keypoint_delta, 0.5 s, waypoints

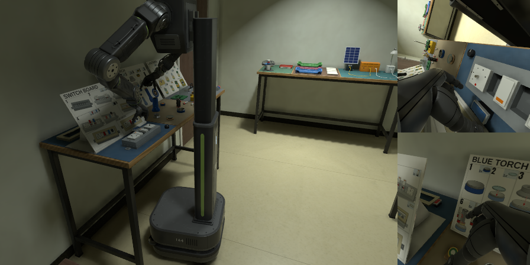R -321 397 1600, -13 80 -58, -97 3 26, 61, tips 13 -11 103, 13 89 104, 5 37 62, -8 33 56, -18 33 50. L -314 490 1280, -35 92 16, -62 -10 -78, 49, tips 12 3 104, 13 -82 105, 6 -37 62, -8 -34 55, -18 -33 50. Base. Camera 567, 0 40 92, 100 1 0

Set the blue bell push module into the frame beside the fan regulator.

R500500500496500501505500499t500500500i500500500m500500500r500500500l500500500 L508521499486494502467481526t500500500i500500500m500500499r500500500l501500500 B500500500
